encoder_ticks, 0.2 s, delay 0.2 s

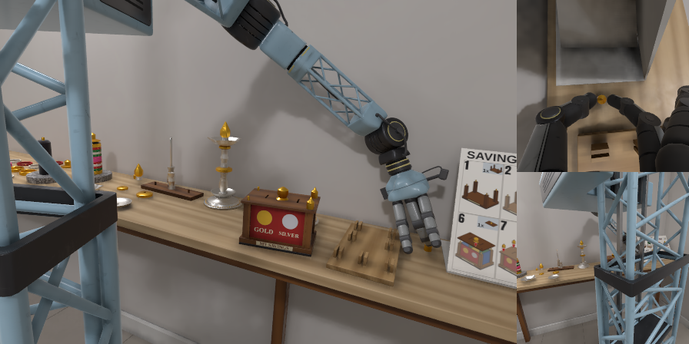R joints 23 96 -53 67 46 33 143, 467 -711 38, -30 -42 -86, -89 46 9, 17, tips 0 -22 175, 30 123 158, 0 18 177, -30 122 159. Torso joints 786. Base. Camera -333 -328 363, 97 7 -23, 9 -99 6
2307,3143,1447,2814,2573,2419,3672,17,0,-22,175,30,123,158,0,18,177,-30,122,159,786,0,0,2048

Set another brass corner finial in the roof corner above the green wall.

2312,3160,1447,2796,2574,2418,3682,23,0,-24,176,30,125,157,0,22,178,-30,123,158,786,0,0,2048
